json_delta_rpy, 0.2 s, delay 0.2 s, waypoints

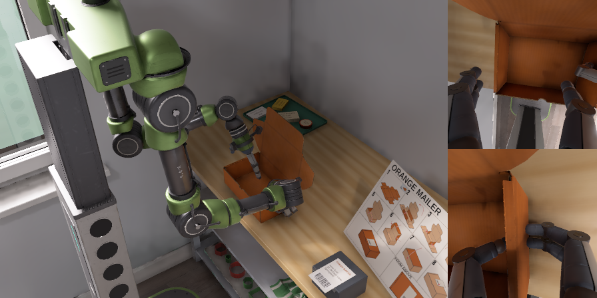R 502 -111 26, 31 25 -92, 7 -97 -24, 7, tips 0 -12 125, 12 12 129, -12 12 129. L 456 47 144, 20 17 -96, 3 -98 -17, 126, tips 0 75 145, 12 -74 146, -12 -74 146. Base. Camera -288 -1187 1296, 37 70 -60, 86 -51 -6

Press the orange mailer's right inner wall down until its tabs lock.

{"right": {"position": {"x": 0.0, "y": -0.3, "z": -13.3}, "rotation": {"roll": 1.1, "pitch": 0.0, "yaw": 0.5}, "grip": 0.04, "thumb": {"thumb_x": 0.0, "thumb_y": 2.3, "thumb_z": -0.7}, "index": {"index_x": 0.0, "index_y": -1.5, "index_z": -0.4}, "middle": {"middle_x": 0.0, "middle_y": -1.3, "middle_z": -0.1}}, "left": {"position": {"x": -0.2, "y": -0.4, "z": 0.1}, "rotation": {"roll": -0.2, "pitch": -0.3, "yaw": 0.1}, "thumb": {"thumb_x": 0.0, "thumb_y": -0.1, "thumb_z": 0.1}, "index": {"index_x": 0.0, "index_y": -0.2, "index_z": 0.0}}, "base": {"forward": -0.2, "left": -0.1, "turn_left": 0.0}}
